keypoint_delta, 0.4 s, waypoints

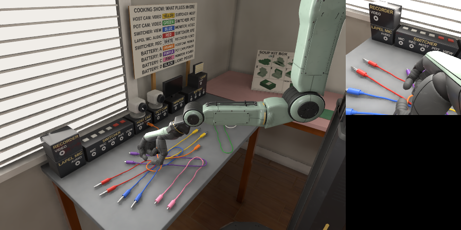R -87 570 652, -24 91 -35, -77 4 63, 10, tips 22 35 128, 23 77 130, 8 52 89, -14 49 80. Base. Camera 635, 0 48 88, 100 -1 0

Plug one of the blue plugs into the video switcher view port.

R481529427522496487505493475t500500500i500500500m500500500r500500500 B500500500
